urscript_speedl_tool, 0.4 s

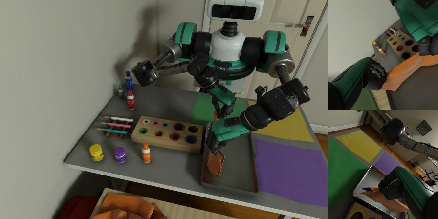R 217 487 605, -1 100 0, 97 0 -22, 0, tips 15 45 122, 22 52 126, 5 51 127, -12 43 119, -27 49 109. L 178 486 436, 0 100 1, 97 0 -22, 0, tips 17 -48 121, 20 -61 125, 4 -56 126, -12 -52 122, -28 -55 109. Base. Camera 630, 1 61 79, 100 -1 0

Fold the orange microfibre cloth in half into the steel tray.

speedl(in_tool([-0.001, 0.011, 0.012, 0.00, 0.00, 0.00]), a=5) # right
rq_move(255) # right
set_thumb([0.000, 0.000, 0.000]) # right
set_index([0.000, 0.000, 0.000]) # right
set_middle([0.000, 0.000, 0.000]) # right
set_ring([0.000, 0.000, 0.000]) # right
set_little([0.000, 0.000, 0.000]) # right
speedl(in_tool([-0.001, 0.013, 0.013, 0.00, 0.00, 0.00]), a=5) # left
rq_move(255) # left
set_thumb([0.000, 0.000, 0.000]) # left
set_index([0.000, 0.000, 0.000]) # left
set_middle([0.000, 0.000, 0.000]) # left
set_ring([0.000, 0.000, 0.000]) # left
set_little([0.000, 0.000, 0.000]) # left
set_base([0.000, 0.000, 0.000])
